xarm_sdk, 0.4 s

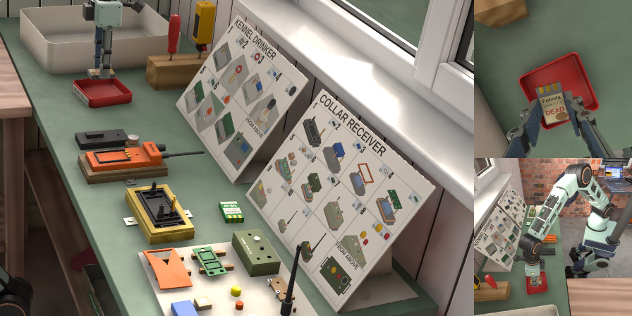R 301 506 898, 0 0 -100, 34 -94 0, 37. Base. Camera 415 -1330 1697, 12 87 -49, 99 -7 13
arm.set_servo_cartesian([301.4, 506.5, 898.2, -179.9, -0.1, 20.1])
arm.set_gripper_position(229)
base.move(0.0, 0.0, 0.0)

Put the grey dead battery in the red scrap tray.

arm.set_servo_cartesian([300.9, 505.1, 896.1, -179.9, -0.1, 20.1])
arm.set_gripper_position(173)
